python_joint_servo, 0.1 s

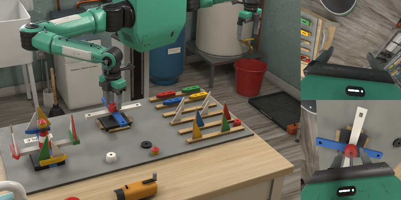R joints 84 91 -88 121 88 -87 110, 418 -482 943, 0 0 -100, 98 18 0, 55. L joints 105 58 -87 120 -75 100 -116, 471 261 1095, 0 1 -100, 0 100 1, 110. Torso joints 616. Base. Camera 1748 -1349 1833, -68 55 -48, 62 78 1
right.servo_j([1.474, 1.580, -1.541, 2.109, 1.532, -1.514, 1.925])
right.gripper.move(0.055)
left.servo_j([1.836, 1.013, -1.515, 2.102, -1.307, 1.745, -2.026])
left.gripper.move(0.110)
torso.move(0.616)
base.move(0.000, 0.000, 0.000)

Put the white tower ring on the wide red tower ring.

right.servo_j([1.504, 1.580, -1.493, 2.110, 1.572, -1.581, 1.924])
